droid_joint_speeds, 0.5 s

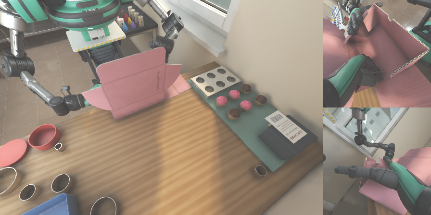R joints 6 36 -22 102 117 -63 -88, 364 -51 879, 3 72 -69, 3 69 72, 96, tips 114 8 68, 28 147 92, 4 153 103, -18 144 98, -38 124 84. L joints 34 38 -38 109 61 -85 -48, 436 127 878, 15 23 -96, -3 97 23, 33, tips 18 -40 124, 21 -53 126, 2 -123 121, -11 -45 119, -27 -48 109. Torso joints 294. Base. Camera 864 -83 1397, -51 29 -81, 50 87 0

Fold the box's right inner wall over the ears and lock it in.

[0.00, -0.05, -0.01, -0.07, 0.01, -0.02, -0.07, 0.00, 0.000, 0.000, 0.000, 0.000, 0.001, -0.002, 0.003, 0.013, -0.019, 0.002, 0.001, 0.000, -0.009, -0.008, 0.009, -0.01, 0.01, 0.01, 0.00, 0.01, 0.01, 0.00, 0.85, 0.000, 0.000, 0.000, 0.000, 0.000, 0.000, 0.018, 0.048, 0.014, 0.000, 0.000, 0.000, 0.000, 0.000, 0.000, 0.000, 0.000, 0.000, 0.000]
